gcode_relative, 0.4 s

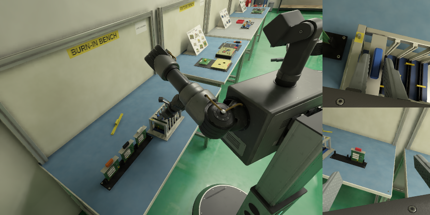R 426 -455 409, 71 67 -21, 69 -59 42, 110. L 494 307 135, 54 37 -76, 57 -82 0, 21. Base. Camera -250 579 842, 73 -28 -63, -40 -91 -6

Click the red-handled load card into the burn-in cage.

T2 G91 G1 X1.4 Y-0.8 Z25.5 A-0.4 B0.1 C0.0 S23.5
